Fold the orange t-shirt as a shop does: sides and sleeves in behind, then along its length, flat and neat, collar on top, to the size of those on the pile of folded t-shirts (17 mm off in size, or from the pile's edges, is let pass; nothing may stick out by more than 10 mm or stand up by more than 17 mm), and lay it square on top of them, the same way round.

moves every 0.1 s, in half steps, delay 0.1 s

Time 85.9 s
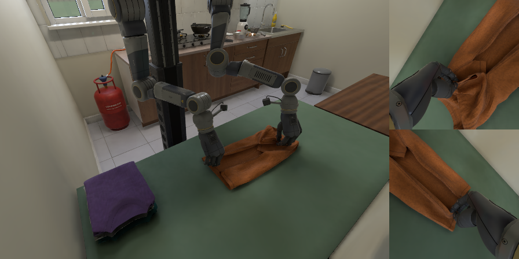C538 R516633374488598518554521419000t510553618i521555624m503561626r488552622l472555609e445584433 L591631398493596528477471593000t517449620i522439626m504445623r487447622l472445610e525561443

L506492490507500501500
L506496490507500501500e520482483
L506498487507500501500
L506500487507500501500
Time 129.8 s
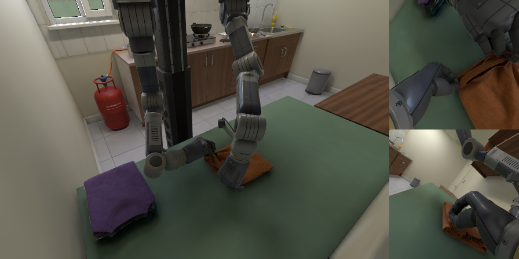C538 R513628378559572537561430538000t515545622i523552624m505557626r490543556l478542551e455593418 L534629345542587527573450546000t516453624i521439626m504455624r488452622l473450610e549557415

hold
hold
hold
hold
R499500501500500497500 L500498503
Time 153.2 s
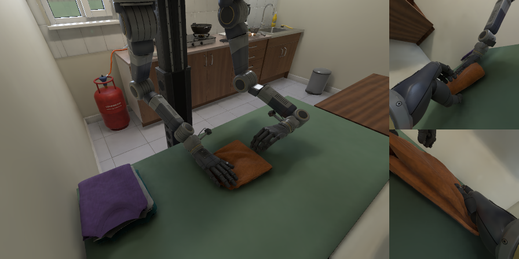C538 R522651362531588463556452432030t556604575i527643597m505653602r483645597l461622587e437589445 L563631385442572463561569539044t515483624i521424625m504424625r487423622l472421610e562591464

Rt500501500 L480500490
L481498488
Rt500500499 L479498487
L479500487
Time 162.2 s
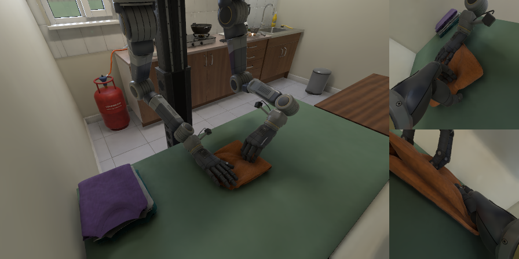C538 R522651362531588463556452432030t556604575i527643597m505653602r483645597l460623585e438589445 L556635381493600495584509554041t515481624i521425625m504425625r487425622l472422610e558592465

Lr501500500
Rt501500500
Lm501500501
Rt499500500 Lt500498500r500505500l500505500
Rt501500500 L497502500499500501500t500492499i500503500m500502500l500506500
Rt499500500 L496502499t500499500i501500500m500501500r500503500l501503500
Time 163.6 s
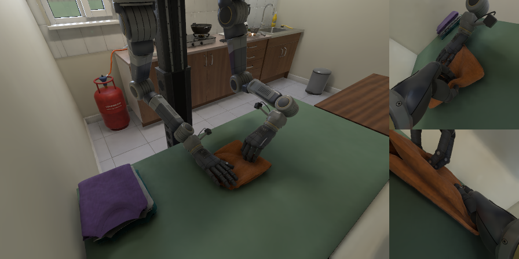C538 R522651362531588463556452432029t556604574i527643597m505653602r483645597l460623585e438589445 L555635380490599493584512553006t516458619i521439624m504434624r488435622l473433609e558592465

Rt501499500 L497502497497500503500t500497499i500504499r500504500l500503500
Ri499499500 Lt500495499i499505499m500504499l500503500
Rt500499501 L496502499499498504500r500502500
L496502499499498504500t501494499i500506499m500503500r500502500l500502500
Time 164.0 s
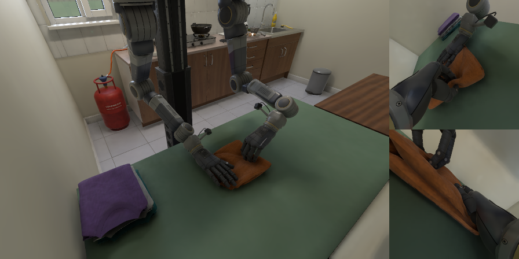C538 R522651362531588463556452432029t556604574i527643597m505653602r483645597l460623585e438589445 L554635379488599492584514553002t516457620i521440624m504438624r488439622l473437609e558592465

L497502500497500503500t501494498i500507498m500503500r500503500l500502500
L497502500497500503500m500503500l500502500
Lt500496499r500503500l500502500
Rt501500500i500499501 Lt500498500i500505499
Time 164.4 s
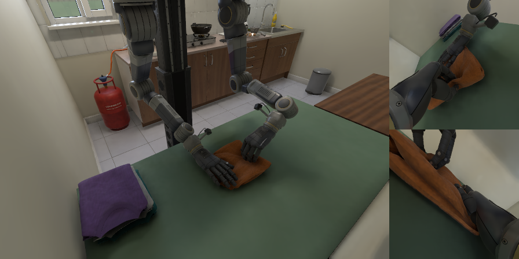C538 R522651362531588463556452432030t555604575i526643597m505653602r483645597l460623585e438589445 L554635379486598490583517553001t516456620i521440624m504440624r488442622l472440609e558592466

Lt500500501i500504499m500501500l500501500
Lt500502501i500503499l500501500
Ri501500502 Lt500503502i500502500r500502500l500501500
Lt499504502i500501500m500500501l500501500
Ri501500501 Lt499504501l500501500
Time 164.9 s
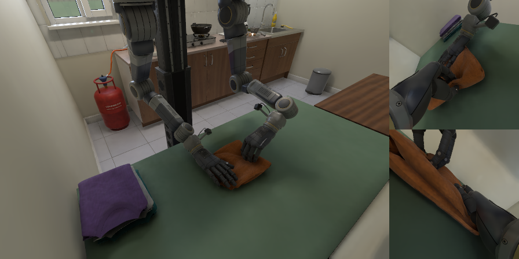C538 R522651362531588463556452432030t556604575i526643597m505653602r483645597l460623585e438589445 L553635379485598490583518553002t516459622i521441625m504441624r488443622l472442609e558592466

Ri500500499 Lr500502500l500502500
Ri500502498
Lt500502501
Rt499501500i500501498
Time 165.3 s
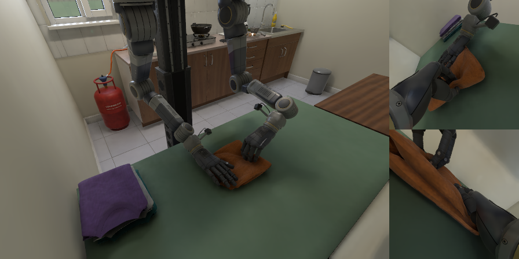C538 R522651362531588463556452432029t556604575i527643598m505653602r483645597l460623585e438589445 L553635379485598490583518553005t515462623i521441625m504442625r488444622l472444609e558592466

Ri500502497
hold
Rt501500500i500502497
Rt500500499i500502496
Rt501500500i500502496
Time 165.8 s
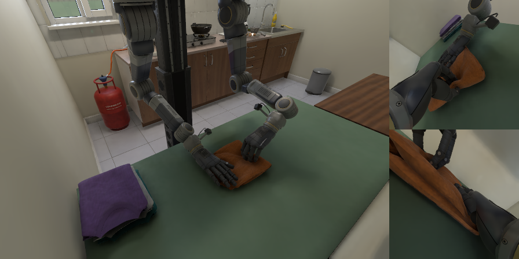C538 R522651362531588463556452432029t556604574i527643597m505653602r483645597l460623585e438589445 L553635379485598490583518553007t515464624i521441625m504442625r488445622l472444609e558592466

Rt497501500i500502495
Rt494502501i500503494 Lt500501500
Ri501504492 Li500499501
Rt499500501i501505491
Ri501505490
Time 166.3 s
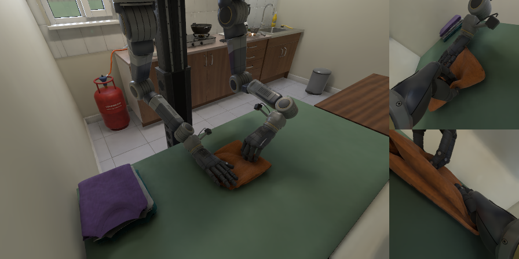C538 R522651362531588463556452432029t554605574i527645595m505653602r483645597l460623585e438589445 L553635379485598490583518553008t515465624i521441625m504442625r488445622l472444609e558592466

Ri500501498
Rt501499500i500498502
Rt501499500
hold
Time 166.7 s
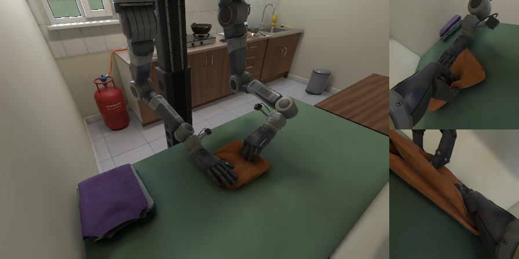C538 R522651362530588463556452432030t554604574i527645595m505653602r483645597l460623585e438589445 L553635379485598490583518553008t515465624i521441626m504442625r488445622l472444609e558592466

Rt502499500i500501498 Lr500502499
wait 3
Ri500502496
Ri500502496
Rt502500500i500502495
Ri500503494 Lt500498500i500501500
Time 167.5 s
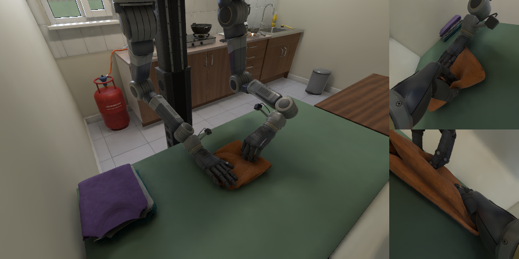C538 R522651362531588463556452432030t555604574i527644597m505653602r483645597l460623585e438589445 L553635379485598490583518553008t515465624i521441626m504442625r487445622l472444609e558592466

Ri500502494 Lt501492498i500504499m500501500
Ri500499501 Lt502486495i500508497m500503499
Rt499500501i500498504 Lt502482493i499510496m500505498l500501500
Ri500498505
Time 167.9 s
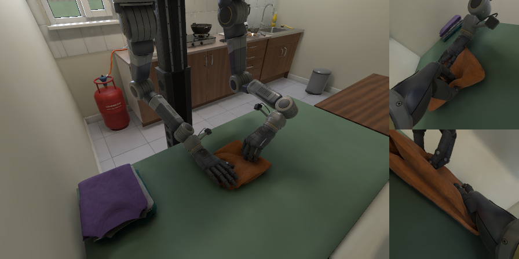C538 R522651362531588463556452432031t557604574i527645593m505653602r483645597l460623585e438589445 L553635379485598490583518553001t515460623i521443625m504442624r487445622l472444609e558592466

Ri500498503
Rt501499500i500499502
Rt501500500
Rt499500500
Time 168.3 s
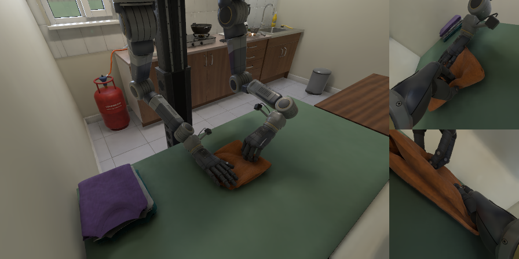C538 R522651362531588463556452432030t556603575i527644596m505653602r483645597l460623585e438589445 L553635379485598490583518553001t515459623i520443625m504443624r487446622l472445609e558592466

hold
Ri499500500
hold
Ri499500499
Rt501500500
Ri500499500
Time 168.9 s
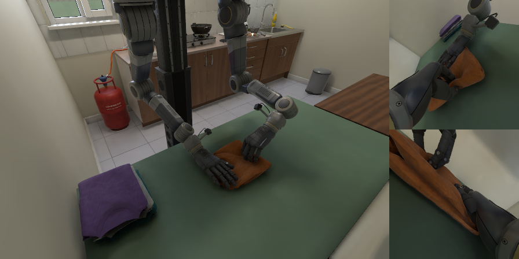C538 R522651362531588463556452432030t555604574i526644596m505653602r483645597l460623585e438589445 L553635379485598490583518553001t515459623i520443625m504443624r487446622l472445609e558592466

hold
hold
R499494501
R499482501i500500501
R497466503
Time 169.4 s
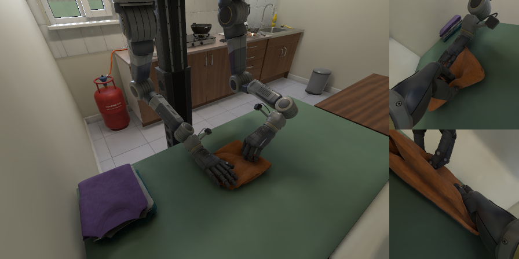C538 R522651362530588463556452432029t556604574i526643596m505653602r483645597l460623585e438589446 L553635379485598490583518553001t515459623i520443625m504443624r487446622l472445609e558592466

R495454506
R491454508499498499500
R486462509500494500500
R478472516500492500500
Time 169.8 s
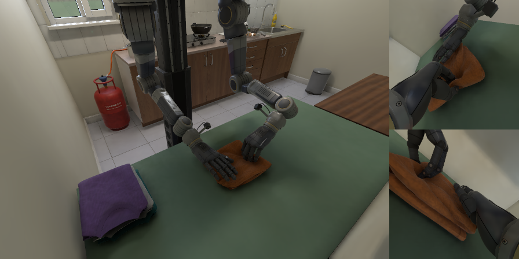C538 R521642363531588463556452433030t556604574i526643597m505653602r483645597l460623585e444585456 L553635379485598490583518553001t515459623i520443625m504443624r487446622l472445609e558592466

R470478522500492500500
R464482532500490500500 L500500500500500500500
R458484535499492499500
R462490531499494499500
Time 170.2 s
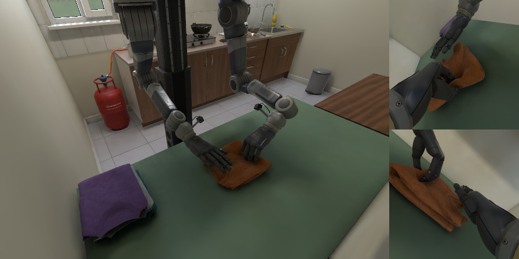C538 R515637368533588465561452437030t556604574i526643597m505653602r483645597l460623585e436581460 L553635379485598490583518553001t515459623i520443625m504443624r487446622l472445609e558592466

R468496525501494501500
R472498523501496501500e419478450
R474498523500496500500e412476433 Lr500501500
R471498527e427470444
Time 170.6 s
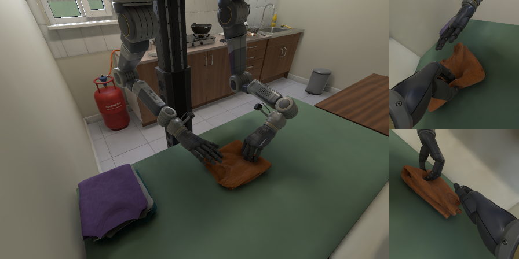C538 R508635374535588467563452439030t556604574i526643597m505653602r483645597l460623585e416576451 L553635379485598490583518553001t515459623i520443625m504443624r487446622l472445609e558592465

R461496535500494500500e430458452 L499502501
R458496538
R466498529500496500500
R480500520500496500500
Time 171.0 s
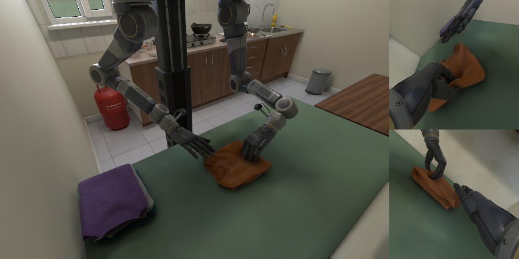C538 R500635381536588468565452441030t556604574i526643597m505653602r483645597l460623585e400568440 L553635379485598490583518553001t515459623i520443625m504443624r487446622l472445609e558592465

R492500509
R499500504
hold
hold
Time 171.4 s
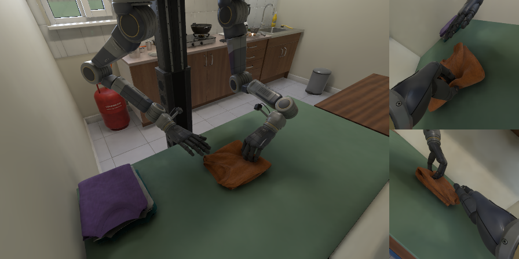C538 R497635383536588469566452442030t556604574i526643597m505653602r483645597l460623585e397565437 L553635379485598490583518553001t515459623i520443625m504443624r487446622l472445609e558592465

hold
hold
R501500501
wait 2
R500500503
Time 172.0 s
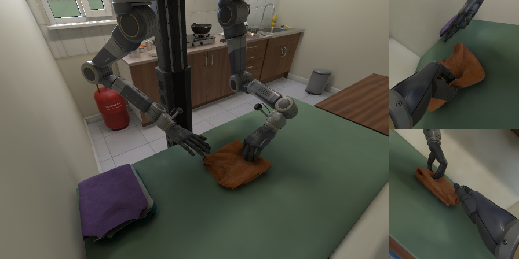C538 R497635383536588469566452442030t556604574i526643597m505653602r483645597l460623585e397565437 L553635379485598490583518553001t515459623i520443625m504443624r487446622l472445609e558592465

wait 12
L500496500499500501500
L499492501497500503500
L499484501496500507500m500504499
L497478500495500509500
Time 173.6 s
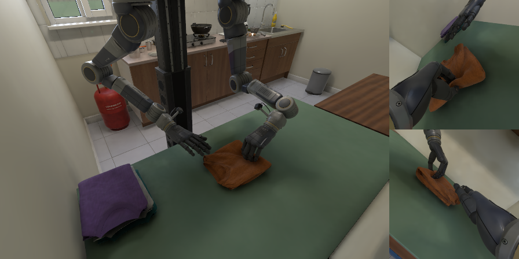C538 R497635383536588469566452442030t556604574i526643597m505653602r483645597l460623585e397565437 L553634379483598489582520553001t515459623i520443625m504443624r487447622l472445609e558592466

L497470497494500510500
L496466499492500512500t502485494r500501500
L496466499491500513500
L496466499491500513500i500509497
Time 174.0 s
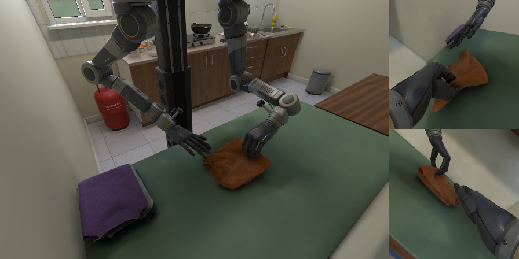C538 R497635383536588469566452442030t556604574i526643597m505653602r483645597l460623585e397565437 L552627378475596484580530552001t515459623i520443625m504443625r487447622l472445609e558592466

L496466499492500512500
L494466498492500512500m501505498
L496466496491500513500t502485494l500501500
L496468496492500512500
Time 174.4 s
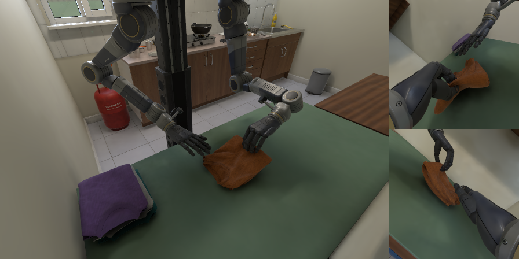C538 R497635383536588469566452442030t556604574i526643597m505653602r483645597l460623585e397565437 L551620377466592478577540549001t515459623i521443625m504443625r487448622l472445609e558592466

L494472498494500510500
L494476498494500510500
L496482499496500507500
L497488500497500503500
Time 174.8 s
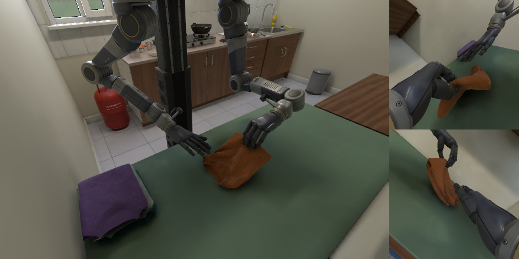C538 R497635383536588469566452442030t556604574i526643597m505653602r483645597l460623585e397565437 L550614376459587474573549547001t515459623i521443625m505443625r487448622l472446609e558592465

L499492501497500503500
L500498503499500501500
hold
hold
hold
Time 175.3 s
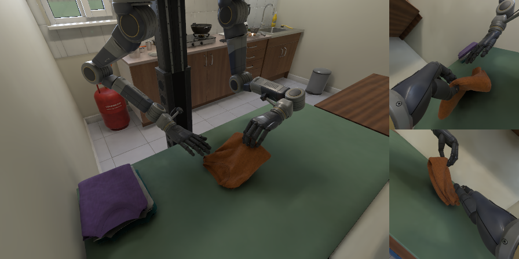C538 R497635383536588469566452442030t556604574i526643597m505653602r483645597l460623585e397565437 L549613376458586473573550547001t515459623i521443625m505443625r487448622l472446609e558592465

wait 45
L500494503499500501500
L500486503497498503500
L500478500496498504500
L499472499495498509500
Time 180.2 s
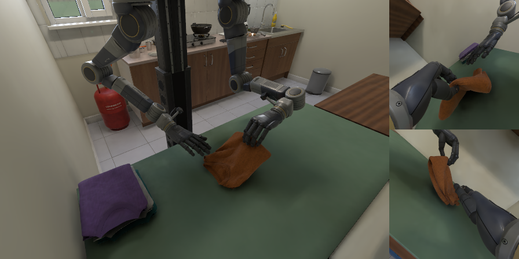C538 R497635383536588469566452442030t556604574i526643597m505653602r483645597l460623585e397565437 L549611376457586472572552547001t515459623i521443625m505443625r487448622l472446609e558592466

L499464499494498510500
L499458499494496510500
L499456499492496512500
L497458500489498512500
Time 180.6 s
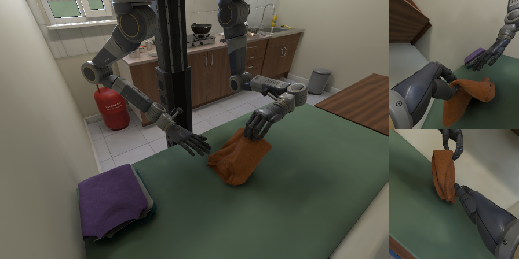C538 R497635383536588469566452442030t556604574i526643597m505653602r483645597l460623585e397565437 L549603375451581467566559546001t515459623i521443625m505443625r487448622l472446609e557592465

L500458500491496510500
L500456500494496510500
L500456500494494510500i499510496
L500456500493492507500
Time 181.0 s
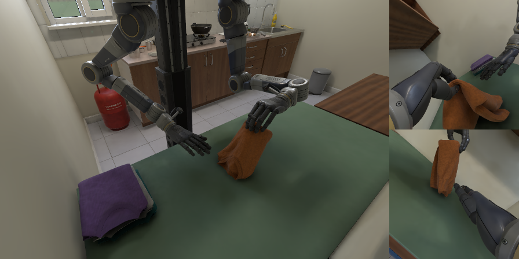C538 R497635383536588469566452442030t556604574i526643597m505653602r483645597l460623585e397565437 L549593374446574461560567544001t515458623i521443625m505443625r487448622l472446609e557592466

L499456501493492507500
L499456501493492507500
L499458501493490507500
L500458500495490506500
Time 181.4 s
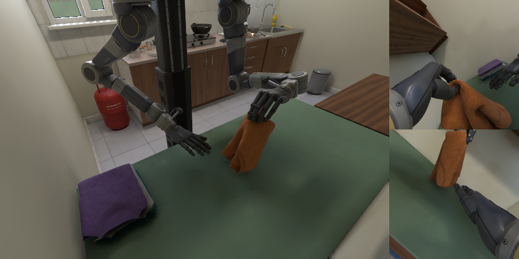C538 R497635383536588469566452442030t556604574i526643597m505653602r483645597l460623585e397565437 L549583373445569453553572544001t515458623i521443625m505443625r487448622l472446609e556593466

L500462500495492506500
L500468500495494506500
L499476501
L500484503499498501500
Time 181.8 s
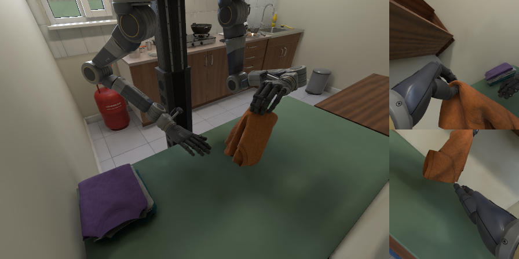C538 R497635383536588469566452442030t556604574i526643597m505653602r483645597l460623585e397565437 L549576373444565448547576544001t515458623i521443625m505443625r487448622l472446609e555593467

L500492503499498501500
hold
hold
hold
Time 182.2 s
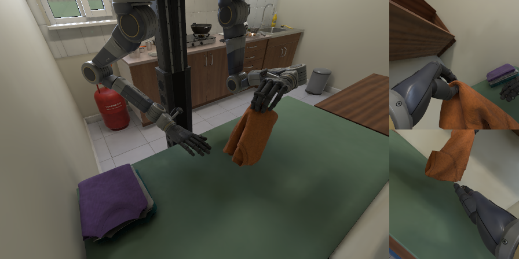C538 R497635383536588469566452442030t556604574i526643597m505653602r483645597l460623585e397565437 L549574373444564447546577544001t515458623i521443625m505443625r487448622l472446609e555593467

hold
hold
hold
hold
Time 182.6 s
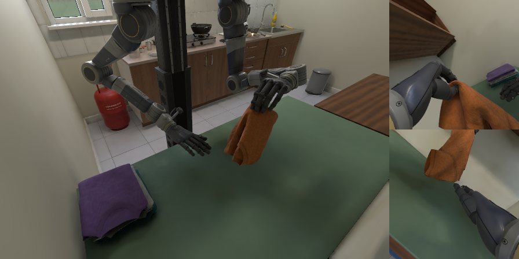C538 R497635383536588469566452442030t556604574i526643597m505653602r483645597l460623585e397565437 L549574373444564447546577544001t515458623i521443625m505443625r487448622l472446609e555593467

hold
hold
hold
hold
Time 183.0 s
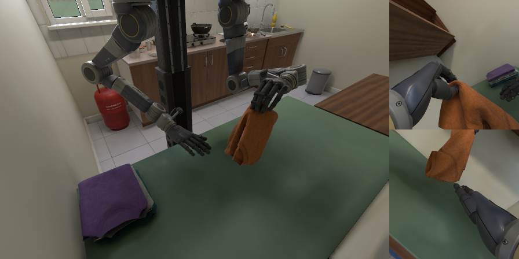C538 R497635383536588469566452442030t556604574i526643597m505653602r483645597l460623585e397565437 L549575373444564447546577544001t515458623i521443625m505443625r487448622l472446609e555593467

hold
hold
hold
hold
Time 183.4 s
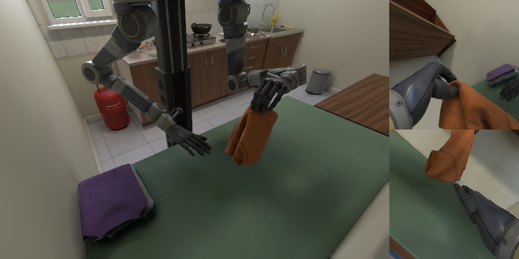C538 R497635383536588469566452442030t556604574i526643597m505653602r483645597l460623585e397565437 L549574373444564447546577544001t515458623i521443625m505443625r487448622l472446609e555593467

hold
hold
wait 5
L497504503
L500510503500502500500
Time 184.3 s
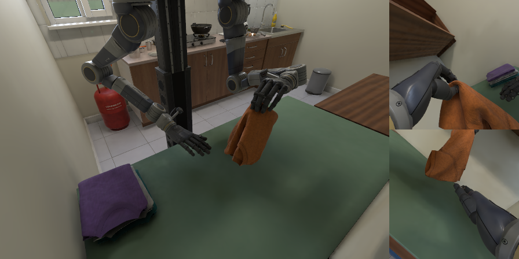C538 R497635383536588469566452442030t556604574i526643597m505653602r483645597l460623585e397565437 L549575373444564447546577544001t515458623i521443625m505443625r487448622l472446609e555593467

L502518504500506500500
L504522504500508500500
L506528505500508500500
L507532507499510499500
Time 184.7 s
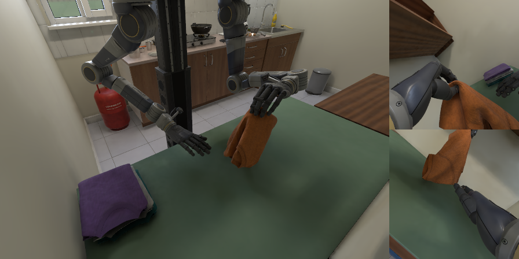C538 R497635383536588469566452442030t556604574i526643597m505653602r483645597l460623585e397565437 L549579373442564450548577542001t515458623i521443625m505443625r487448622l472446609e555593467

L509530508499510499500
L513528509500508500500
L518526513500506500500
L521522516500506500500
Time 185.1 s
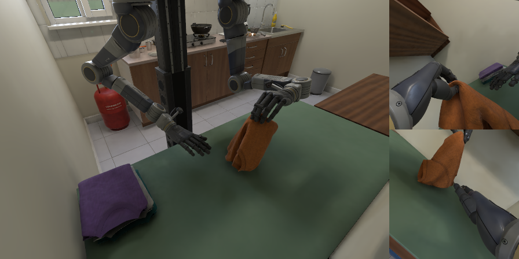C538 R497635383536588469566452442030t556604574i526643597m505653602r483645597l460623585e397565437 L552586375439564454551577539001t515458623i521443625m505443625r487448622l472446609e556593466

L525520517500506500500
L529520518500506500500
L529520518500506500500
L527520518501504499500
